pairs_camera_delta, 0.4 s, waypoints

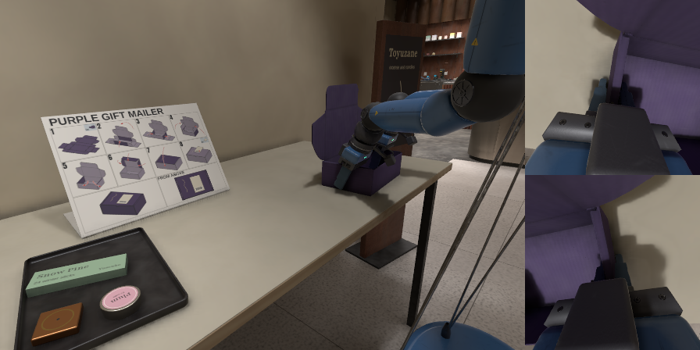R 405 -37 1085, -17 87 47, 66 -25 71, 13. L 244 23 922, -26 80 54, 67 -25 70, 24. Base. Camera 335, -3 -95 -31

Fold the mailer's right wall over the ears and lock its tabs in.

R: position x=-6 y=+8 z=+8 rotation rx=+7.4 ry=-2.8 rz=+7.8 grip=-5 | L: position x=-1 y=+6 z=+3 rotation rx=+0.3 ry=-0.6 rz=+0.8 | base forward=+0 left=+0 turn_left=+0.0
